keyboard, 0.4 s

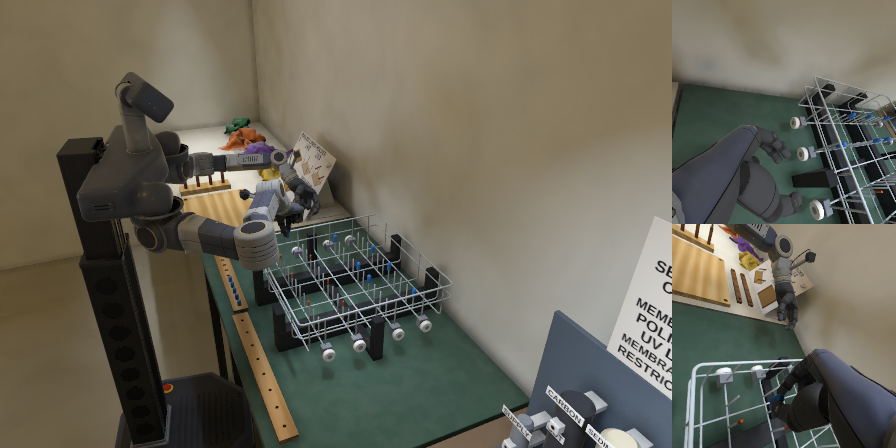R -155 763 1357, 2 100 8, 31 -8 95, 0, tips 15 35 124, 16 57 125, 6 45 63, -10 43 56, -22 42 51. L -107 815 1619, 4 47 -88, -86 -43 -27, 46, tips 14 -16 124, 23 -77 125, 6 -78 125, -10 -40 66, -22 -39 59. Base. Camera 986, 0 48 88, 100 0 0

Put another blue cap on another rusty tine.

R> d63 f32 s16 e7 x1 L> x1
